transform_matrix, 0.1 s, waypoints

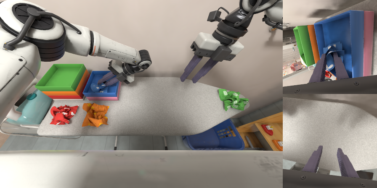R 429 -206 1050, 0 17 -99, 0 -99 -17, 45. L 480 209 962, -4 84 -54, 2 -54 -84, 22. Base. Head 0 55. Camera 142 0 1345, 57 0 -82, 0 -100 0
right matrix: 1.000 0.000 0.004 0.429 0.000 -0.985 0.171 -0.206 0.004 -0.171 -0.985 1.050; gripper: 0.045
left matrix: 0.999 0.021 -0.040 0.480 0.045 -0.543 0.839 0.209 -0.004 -0.840 -0.543 0.962; gripper: 0.022
base: 0.000 0.000 0.000
head: 0.001 0.959

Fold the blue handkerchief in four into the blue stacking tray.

right matrix: 1.000 0.001 0.004 0.429 0.000 -0.985 0.171 -0.205 0.004 -0.171 -0.985 1.050
left matrix: 0.999 0.023 -0.039 0.480 0.045 -0.544 0.838 0.206 -0.002 -0.839 -0.544 0.963
head: -0.001 0.958
